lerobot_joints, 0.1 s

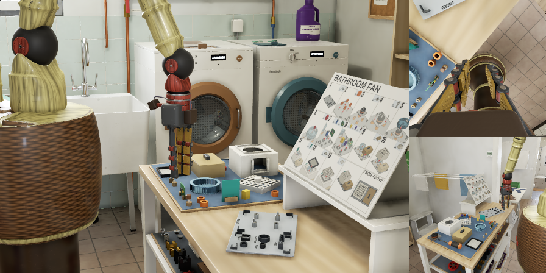R joints 62 11 40 104 -1 24 7, 243 -403 157, -1 0 -100, -93 -37 1, 31. Torso joints 396. Base. Camera -640 -1631 616, 60 76 -24, 78 -62 0
{"j1.pos": 62.0, "j2.pos": 11.0, "j3.pos": 40.2, "j4.pos": 104.3, "j5.pos": -1.0, "j6.pos": 24.4, "j7.pos": 6.9, "grip.pos": 24, "t1.pos": 396.2, "forward.pos": 0.0, "left.pos": 0.0, "turn_left.pos": 0.0}

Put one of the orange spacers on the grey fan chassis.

{"j1.pos": 57.3, "j2.pos": 12.7, "j3.pos": 40.8, "j4.pos": 103.0, "j5.pos": -0.3, "j6.pos": 23.1, "j7.pos": 21.1, "grip.pos": 24, "t1.pos": 396.2, "forward.pos": 0.0, "left.pos": 0.0, "turn_left.pos": 0.0}
